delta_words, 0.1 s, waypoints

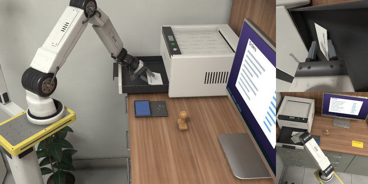R 54 757 1262, 74 67 1, -67 74 -4, 30. Camera 811, 0 55 83, 100 0 0

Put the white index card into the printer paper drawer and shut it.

R left 7 down 1 tipaway 0
